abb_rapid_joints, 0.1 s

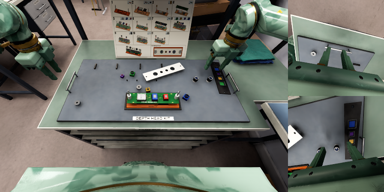R joints 104 51 -98 84 -118 102 -1, 566 -333 83, -1 1 -100, 4 -100 -1, 66. L joints 90 65 -74 101 127 -120 -14, 497 371 109, 0 1 -100, 100 0 0, 33. Torso joints 253. Base. Head 0 58. Camera 171 0 453, 53 0 -85, 0 -100 0
T_ROB_R: MoveAbsJ [104.2,51.0,-98.1,83.9,-118.2,101.5,-1.3], vmax, fine, tool0;
T_ROB_R: g_MoveTo 65.6;
T_ROB_L: MoveAbsJ [89.6,64.7,-73.6,101.3,126.6,-119.8,-13.7], vmax, fine, tool0;
T_ROB_L: g_MoveTo 32.8;
Set_torso [253.5];
Set_base [0.0,0.0,0.0];
Set_head [0.0,58.0];

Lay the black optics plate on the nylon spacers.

T_ROB_R: MoveAbsJ [102.9,51.2,-98.2,75.3,-117.9,100.1,-3.9], vmax, fine, tool0;
T_ROB_L: MoveAbsJ [89.5,64.7,-73.6,101.2,126.6,-119.8,-13.7], vmax, fine, tool0;
Set_head [-0.1,57.9];
